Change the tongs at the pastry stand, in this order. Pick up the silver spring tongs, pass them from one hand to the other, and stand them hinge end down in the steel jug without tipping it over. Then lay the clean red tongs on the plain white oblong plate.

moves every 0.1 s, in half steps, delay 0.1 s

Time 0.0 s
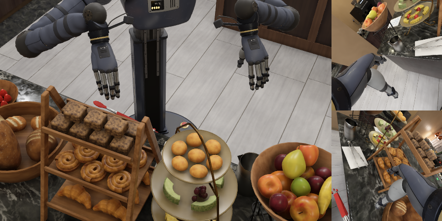C546 R462739513500600500529500404096t515488623i521606624m504606625r487607622l472604602e388732556 L574743528500600500471500596096t515512623i521394624m504394625r487393622l472396602e620734598

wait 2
Ri501500500r500489501l500498501
Ri502500500m501500500r500458494l502476507
Ri502500500m502500500r502437467l506446496
Rm502500500r503450448l507440468
Rl505463455
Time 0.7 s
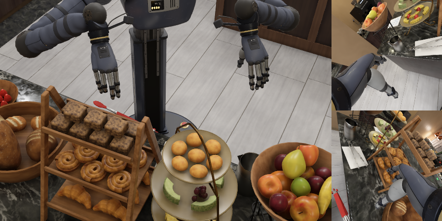C546 R462739513500600500529500404096t515488623i523605624m505606625r489549601l476561605e388732556 L574743528500600500471500596096t515512623i521394624m504394625r487393622l472396602e620734598

Rl501490465
Rl500500486
Rt500501500i500498501m500499500r500501495l500501494
R504504498499502498500t500505501i500492501m500495500
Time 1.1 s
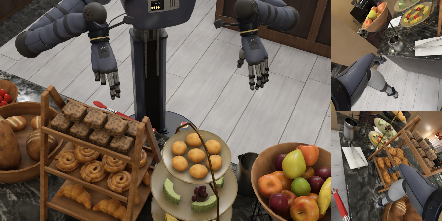C546 R462739513500600500529500404096t515488623i523606624m506606625r490539571l478538563e388732556 L574743528500600500471500596096t515512623i521394624m504394625r487393622l472396602e620734598

R508512494500504496500
R518524486501506493500t500508501m500495500
R527536477501512487500i501498500m500495500
R539550470501518482500t500502500i501500500m501500500
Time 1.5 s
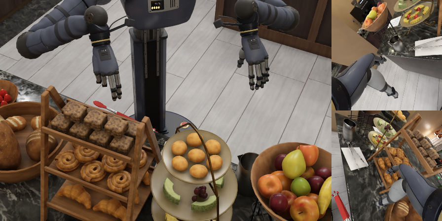C546 R464741512503600500526499403091t515494624i523597625m506601625r490540566l479539560e389734556 L574743528500600500471500596096t515512623i521394624m504394625r487393622l472396602e620734598

R548560464500520478500t500506501i500496500m500497500r500500499l500500499
R553568462500522478500t500501500i500499500r500501500l501500500
R553570460501524476500t500499500
R554570459501524476500i500502500e542562506
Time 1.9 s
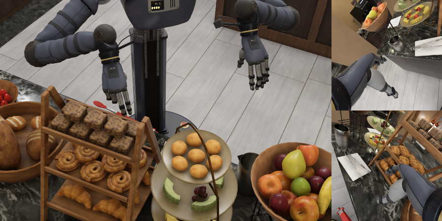C546 R474754504518598500511498401082t515500625i524594625m506598625r490540566l479539559e395743555 L574743528500600500471500596096t515512623i521394624m504394625r487393622l472396602e620734598

R555570461501522476500t500499500e545562509
R553570462499522477500e546558511
R553570460499524477500r500499500
R548564464499522477500
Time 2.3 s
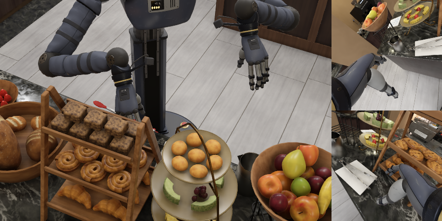C546 R487769496535594497494498400085t515497625i524596625m506597625r490541566l479539560e405756557 L574743528500600500471500596096t515512623i521394624m504394625r487393622l472396602e620734598

R542554471500518480500
R530540479500514485500
R520526485498510490500
R509514492498506496500
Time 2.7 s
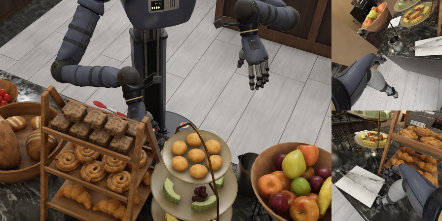C546 R497780489547588492481501402084t515497625i524596625m506597625r490540566l479539560e413764559 L574743528500600500471500596096t515512623i521394624m504394625r487393622l472396602e620734598

hold
R500500500
hold
hold
R500504500
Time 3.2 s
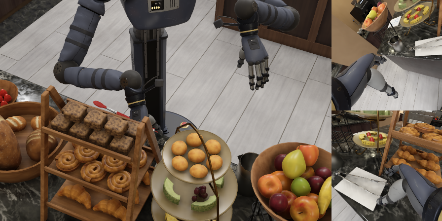C546 R498782488548587490478501402084t515497625i524596625m506597625r490540566l479539560e415765559 L574743528500600500471500596096t515512623i521394624m504394625r487393622l472396602e620734598

R502510499
R506522499
R509534501497502499500
R512540502e501508508
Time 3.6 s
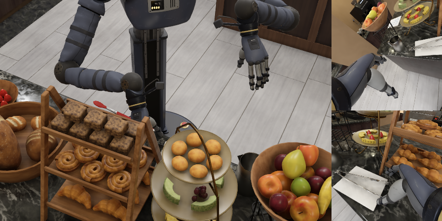C546 R499786488548587490478501402084t515497625i524596625m506597625r490540566l479539560e415766560 L574743528500600500471500596096t515512623i521394624m504394625r487393622l472396602e620734598

R512542502e486480487
R509534501e477460471
R502524499498502501500e479462472
R500514500e488476483
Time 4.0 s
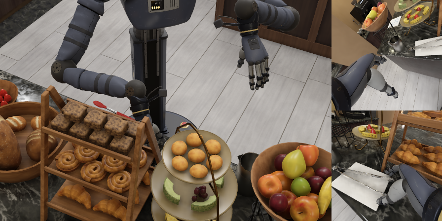C546 R501794488548587488477499403084t515497625i524596625m506597625r490540566l479539560e413763558 L574743528500600500471500596096t515512623i521394624m504394625r487393622l472396602e620734598

hold
hold
hold
Rm500499500 Lt500499500i500501500m500501500r500501500
R500502500t500504500i500495500m500495500 L500504500501500497500t500491501i500509501m500509500r500509500l500507504
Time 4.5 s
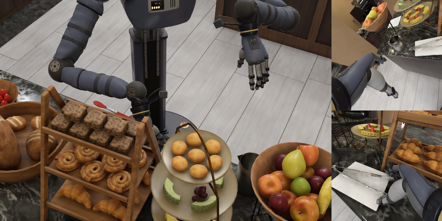C546 R501795488548587487477499403084t515497625i524596625m506597625r490540566l479539560e411760556 L574743528500600500471500596096t515512623i521394624m504394625r487393622l472396602e620734598

L503508501499502494500t500488501i500513501m500512500r500512500l500509505
Ri500496500m500495500 L503514503499504487500t500485501i500514501m500512500r500512500l501509504
Rt500503500i500495500m500495500 L506520504500504480500t500495500i500503500m500501500l501505502
Rt500503500m500495500 L508526503501506476500t500492500i500503500m500502500r500507500l500505502
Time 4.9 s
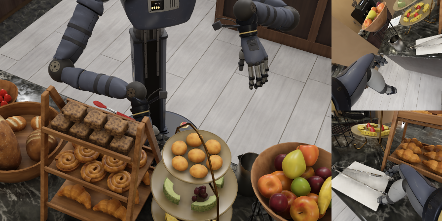C546 R501795488548587487477499403076t515501625i524592625m506592625r490540566l479539560e412760556 L575745528505600500473501596078t515500624i521408626m504406625r487405622l472404607e620734599

Rt500503500i500495500m500495500 L507530501499508472500t500497500m500504500r500503500l500504502
Rt500503500i500495500m500495500 L507532501500508470500i500504500m500505500r500503500
Rt500503500i500495500m500495500 L505530502500506470500m500505500
Rt500503500i500495500m501500500 L505526502500506470500t500492500i500503500m500501500
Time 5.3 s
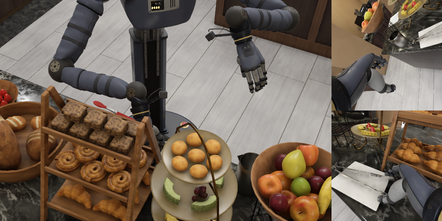C546 R501795488548587487477499403066t515505625i524586625m506586625r490540566l479539560e412760556 L577751528525597499478506597069t515494624i521411626m504409625r488411622l472410609e620734598

Rt500504500i500495500m500502500 L504524500500508470500t500483499i500507500m500503500
Ri500495500 L504522500500508470500t500501500i500500499m500501500
Rt500504500i500498500m500496500 L503520501500508470500i500498500m500501500
Rt501514499i499494499m500491498r500500497l500500498 L500518500500508470500
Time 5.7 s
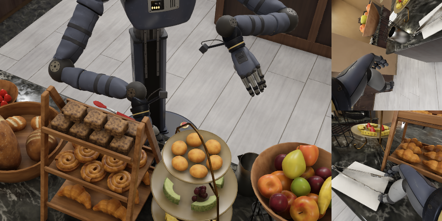C546 R501795488548587487477499403061t515507625i524581626m506586625r490540566l479539560e412760556 L579757529549587497486511599058t515487625i521415625m504412625r488412622l473411609e618735596

Rt501524498i499489499m500487498 L499518498500508470500
R500500500t501523497i499488498m500489498r500500497l500500497 L497516499500508470500
Rt502521495i499483497m500485497r500500497 L495514498500508470500t500501500
Rt502516496i499483497m500485497r500500497l501500498 L495512498500506470500e487492479
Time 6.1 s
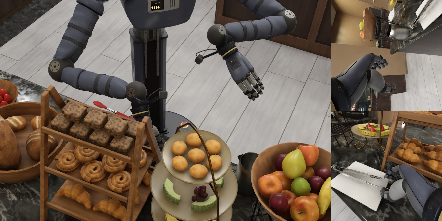C546 R501795488548587487477499403034t515525623i523573625m506574624r490540564l479539557e412760556 L580760528565575494494512599066t515493625i521413626m504412625r488412622l473411609e617735594

Rt501512497i499485497r500500497l501501498 L493510499500506470500
Rt501510498i499489498m500493500r500500497l501501498 L490510498500508470500
Rt501510497i499491498m500494500l500500498 L488510497502508469500
Rt501507498i500493499r500501497l500500498 L485506495500508470500
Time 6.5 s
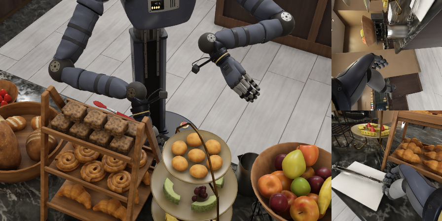C546 R501795488548587487477499403007t515537621i522558623m506559621r491540560l479540554e412760556 L579762528581558491502513599066t515494625i521413626m504412625r488412622l473411609e613734590

Rt500501500i500496500m500499501l500500498 L483506496500508470500
Rt501503499i500495499m500498500l500501498 L481506497500508470500e473548498
Rt501506499r499501499 L479506496500506470500e470566506
Rt501506499i500495499m500497500r499501499 L480506498500506470500e469556504
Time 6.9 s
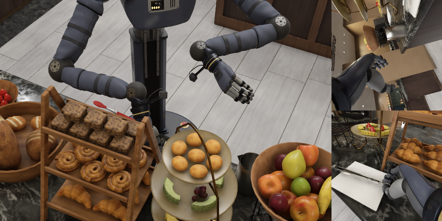C546 R501795488548587487477499403005t515536622i523556623m506556622r491541557l479540552e412760556 L575762526591538485511511599066t515494625i521413626m504412625r488412622l473411609e608738586

Rt501508498i499495499r499501499l500501499 L477504497500508470500e471536499
Rt501509497i499494498m499496499r500502499 L472506497500508470500e472528495
Rt501511497i499493498m499495498 L470504495499508468500e472520490
L466504497500508470500e472518490
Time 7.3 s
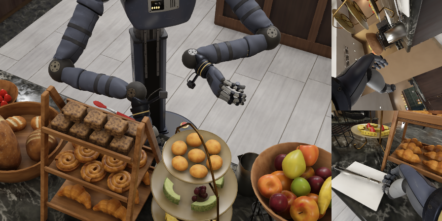C546 R501795488548587487477499403004t515536622i523555624m506555623r490542556l478542551e412760556 L570762525597514480519507598066t515494625i521413626m504412625r488412622l473411609e600748585

Rm500495498 L465504495501508471500e472514490
Rt501512496i498492498m500494498 L470504495500506474500e476518495
L475504498500504478500e479522502
Rt501513496m500494497 L482502499500504485500e485520506
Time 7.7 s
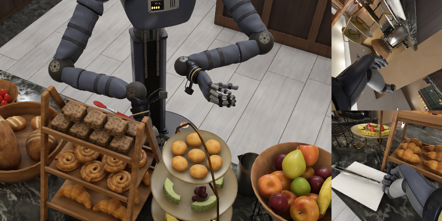C546 R501795488548587487477499403003t515536623i524554625m506554623r490543556l478542551e412760556 L563762524597495476524502597066t515494625i521413626m504412625r488412622l473411609e596751584

L489500500501502491500e493514505
L496500500500502496500e497508503
Rt502514495i499492497m499493497
L500500500
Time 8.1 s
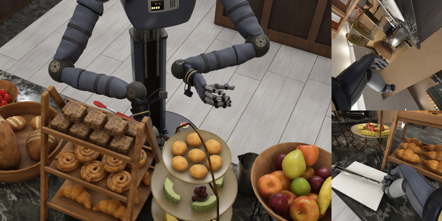C546 R501795488548587487477499403003t515536623i523554625m507554623r490543556l478542551e412760556 L561762524596488474526500596066t515494625i521413626m504412625r488412622l473411609e594754585

hold
hold
hold
R501492502
R501484502
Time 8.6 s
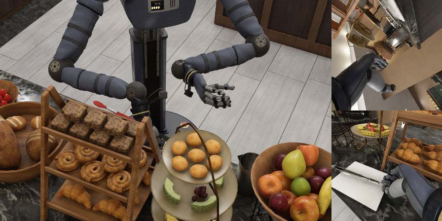C546 R501795488548587487477499403003t515536623i524554625m506553624r490543556l478542551e412760556 L561762523596488474527500596066t515494625i521413626m504412625r488412622l473411609e594754585

R500468500
R500456500
R500442500
R500432500t501516494i497491496m499492495
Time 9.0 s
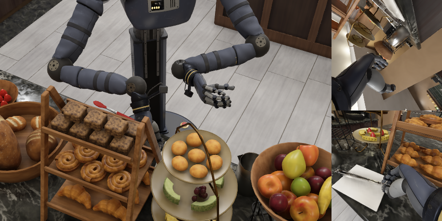C546 R501788488548587487477499403003t515536623i524554625m506553623r490543556l478542551e411758554 L561762523596488474527500596066t515494625i521413626m504412625r488412622l473411609e594754585

R500428500t502519493i497490496m499491495
R502428499t503522492i497489496m499490495
R504428500501500502500i498489495
R510426502502500504500i498488495
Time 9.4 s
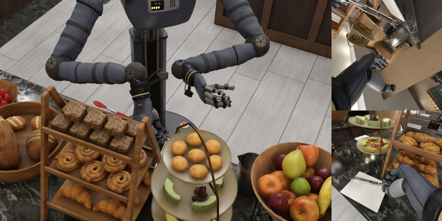C546 R501773488548587487476499403002t515536624i523554625m505552622r490543556l478542551e411753550 L561762523596488474527500596066t515494625i521413626m504412625r488412622l473411609e594754585

R518424506503500507500
R524422505504500509500
R529422507503500512500
R532422508504500514500e552448454
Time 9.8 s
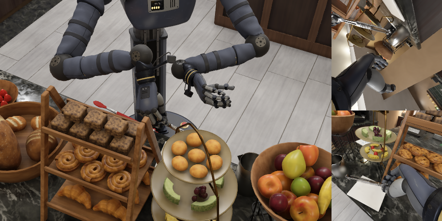C546 R505756489542590489476499403002t515535624i523553625m505552622r490543556l478542551e418746542 L560762523596488474526500596066t515494625i521413626m504412625r488412622l473411609e594754585

R534426509504502514500e549428453
R536428508504502516500e546412454
R541436511505502517500e553408460 L490498498499500498500
R551444513506502519500e562406467 L477496492499500494500e476514495
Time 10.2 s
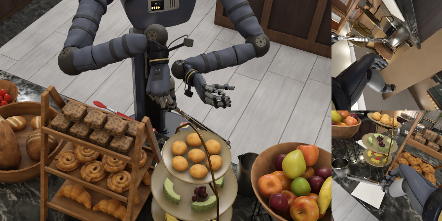C546 R512741491531595491475499403002t515535624i523553625m505551622r490543556l478542551e429731532 L560762523596487474526500596066t515494625i521413626m504412625r488412622l473411609e594754585

R556454515507502521500e570406477 L456492484497500488500e455528495
R558460514507502521500t502522491e574412486 L440492478496500484500e438536496
R549468514505500517500e565426494 L422488470494500481500e420538497
R537478510504500514500e550440500 L412486466494500476500e409540500
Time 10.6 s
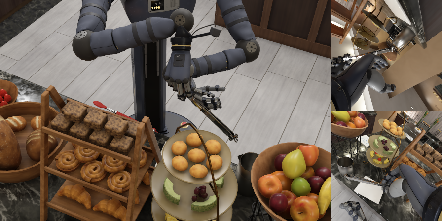C546 R524732494516599496474500403002t515535624i523553625m505552622r490543556l478542551e444711527 L550760519594478475526500597066t515494625i521413626m504412625r488412622l473411609e585759584

R522486506503500507500e529458503 L414484463494502476500e413526494
R510492502502500504500e516474502 L426484458494502476500
R504496500 L441480449494502481500
Rm501490494 L457478440496502484500
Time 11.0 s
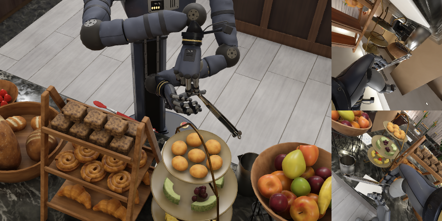C546 R528729495510600498474500404002t515535624i523553625m505552623r490543556l478542551e451702527 L532756510589461476526500597066t515494625i521413626m504412625r488412622l473411609e566764582

L472478440496500486500
L483480449498500490500
Rt500522491m497491495 L491484463499502494500
L494490476
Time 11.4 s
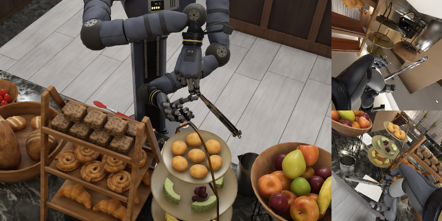C546 R528729495510599498474500403002t516535624i523553625m509552622r490543556l478542551e451701527 L527752498585453477525500597066t515494625i521413626m504412625r488412622l473411609e556759576

L500494489499502498500
hold
hold
hold
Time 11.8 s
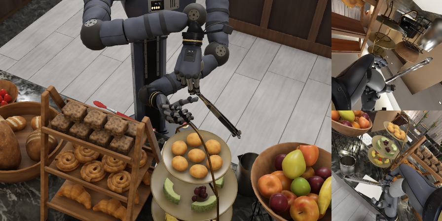C546 R528729495510599498474500403002t515535624i523553625m508552622r490543556l478542551e451701527 L526751496584451477526500596066t515494625i521413626m504412625r488412622l473411609e554757575

L507496497497498503500t500492500i500508500m500508500r500508500l500507500
L517490493494496507500t500489500i500511500m500512500r500512500l500510500
Rt502522491m497490494 L529482487493496509500t500495500i500506500m500507500r500507500l500506500
L539478485493496509500t500494499i500502499r500505500l500504499
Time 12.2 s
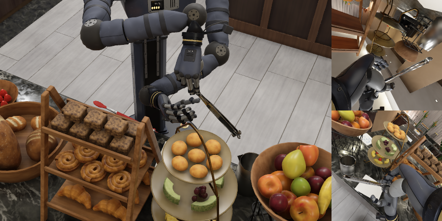C546 R528729495510599498474500403002t515535624i523553625m508552622r490543556l478542551e451701527 L529749495586454480525503597050t515486625i521421626m504421625r488421622l473420610e554757575

L542478486494498507500t500499500i500503500m500503500l500502500
L537482491495498504500t500497500m500503500
L525486493t500492499i500505500m500503499r500501500
L516490496t500498500i500501500m500501500
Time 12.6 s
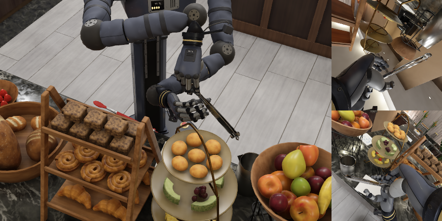C546 R528729495510599498474500403002t514535624i523553625m504551622r490543556l478542551e451701527 L537745493589457483522508597044t515483624i521424626m504424625r488424622l473422609e559755574

hold
L503500501
hold
Lt500501500
L500500500502502499500t500496500i500504500m500504500r500504500l500503500
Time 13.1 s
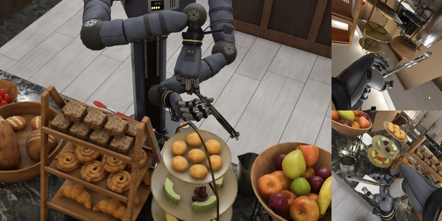C546 R528729495510599498474500403002t514535624i523553625m504551622r490543556l478542551e451701527 L539744492589457483523508597041t515481624i521425625m504425625r488424622l473422609e561755573

L499502503504506500500i500505500m500505500r500505500l500504500
L498502505508512499500t500495500i500505500m500505500r500505500
L498502505510514498500t500496500i500505500m500505500r500505500l500504500
L500502504510514498500t500496500i500505500m500505500r500505500l500504500
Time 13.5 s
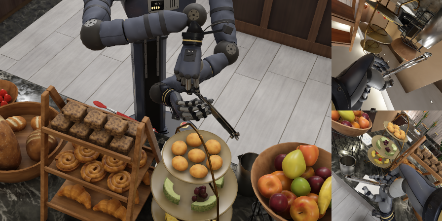C546 R528729495510599498474500403002t514535624i523553625m504551622r490543556l478542551e451701527 L538745492587457477527505596033t515477624i521430625m504430625r488429622l473425609e564755574

L499502503506508499500t500496500i500505500m500505500r500505500l500504500
Lt500496500i500505500m500505500r500505500l500505500
Lt500496500i500505500m500505500r500505500l500505500
Lt500495500i500506500m500505500r500505500l500505500
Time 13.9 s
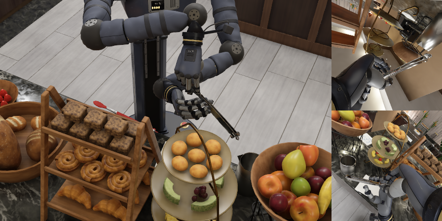C546 R528729495510599498474500403002t514535624i523553625m504551622r490543556l478542551e451701527 L538745492585458470533500594022t515473624i521436626m504436625r488435622l472430609e568756575

Lt500495500i500506500m500505500r500505500l500505500
Rt502522492m501489494 Lt500495500i500506500m500505500r500505500l500506500
Lt500495500i500506500m500506500r500505500l500506500
Lt500499500i500502500m500506500r500505500l500506500
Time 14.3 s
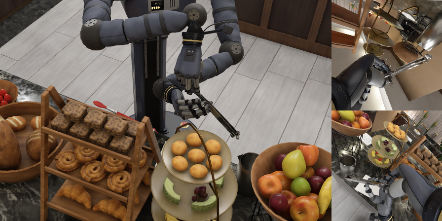C546 R528729495510599498474500403002t514535624i523552625m502551622r490543556l478542551e451701527 L538745492586458470533500594009t515467625i521443626m504443626r488442622l472438610e568756575

Lt500493498i500505498m500502499r500507500l500508500
Rt503523491m503489493 Lt502479492i499511495m500504497
Lt504467485i499517492m500507495r501505498
Lt504465483i499518492m500508495r501507497l501503499
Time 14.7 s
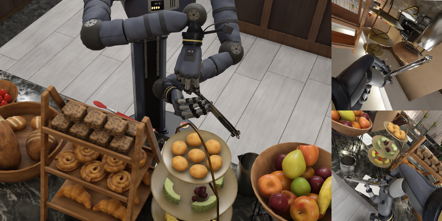C546 R528729495510599498474500403002t514534624i523552625m505551622r490543556l478542551e451701527 L538745492586458470533500594006t516466624i521445626m504444625r487445623l472445610e568756575

Rt502524491m500491495 Li498520491m501509495r501508496l502504499
Lr501507497
Rm498492496 Lm501508496
Rt501523491i498491496m497493496
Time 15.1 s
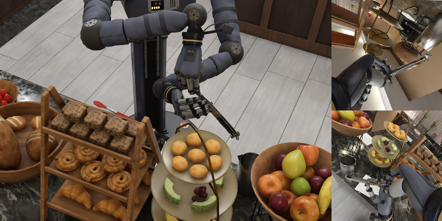C546 R528729495510599498474500403002t515534624i523551624m508551622r490543556l478542551e451701527 L538745492586458470533500594005t516465624i521444626m504445625r487446623l472446610e568756575

Rt502525490
Rm500491495 L501500502498502501500
hold
Rt502519493i498493497m500493496
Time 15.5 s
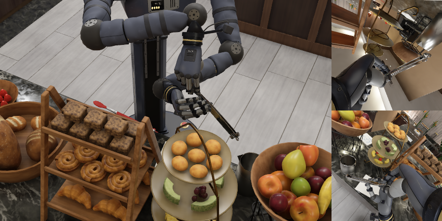C546 R528729495510599498474500403002t514534624i523551624m505551622r490543556l478542551e451701527 L538745492586458470533500594005t516464624i519444626m504445625r487446623l472446610e568756575

Rt500506498i499498499m500498499
Rt500499500i500501500m500501500
Rt500499500i500502500m500503500 Lt502467484r501507496
Rt500498499i501504500m499504500
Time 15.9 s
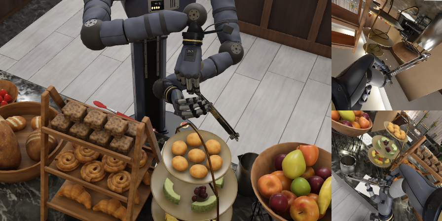C546 R528729495510599498474500403005t514531625i523551624m506551622r490543556l478542551e451701527 L538745492586458470533500594005t516464624i519444626m504445625r487446623l472447610e568756575

Rt500498499i500505500m499505500 L501498502
Rt501492499i501515501m500514502r500498504l500499504
Rt501487499i500520501m501519503r500499504l500499503
Rt501488499m501516503r500498507l501498505 Lt501468484i501522490r501504498l500502499
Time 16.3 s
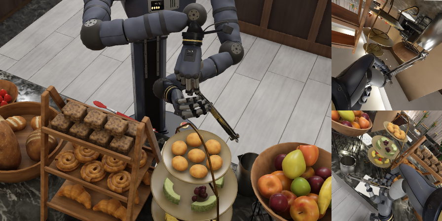C546 R528729495510599497474500404019t514524624i523559625m505558622r490542557l478541552e451701527 L538745492586458470533500594005t516464624i519444626m504445625r488447621l473448610e568756575

Rt501494500l500500503
Rt500502500m501504500r500499505l500500503
Rt500504501r500500502l500500503
Rm500501500r500500502l500500502
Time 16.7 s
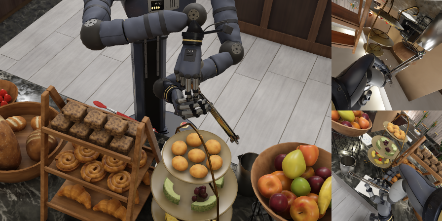C546 R528729495510599497474500404045t515515624i523575625m506574625r490540564l478540557e451701527 L538745492586458470534500594005t517464624i518443626m504446624r488448621l472450609e568756575

R497492503l500500501 Lt499468484i501523489m500507497r500502499
R493482505t500501500l500499501e494472502
R488464507e487450505
R482450508e478436509 L501498502i499522490
